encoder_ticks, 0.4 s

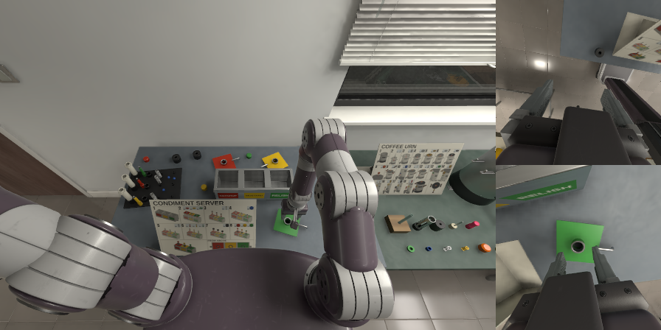R joints -1 64 19 105 -1 -8 2, 364 -180 858, 0 0 -100, 0 -100 0, 52. L joints 72 9 42 93 0 37 -72, 174 529 1110, 0 0 -100, 0 -100 0, 94. Torso joints 875. Base. Head 0 55. Camera 15 1 1740, 57 0 -82, 0 -100 0
2032,2772,2267,3242,2036,1956,2076,52,2863,2145,2522,3107,2048,2466,1233,94,875,0,0,2048,2049,2673

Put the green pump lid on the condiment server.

2032,2783,2269,3233,2037,1948,2074,52,2862,2146,2522,3106,2048,2466,1234,94,875,0,0,2048,2051,2674
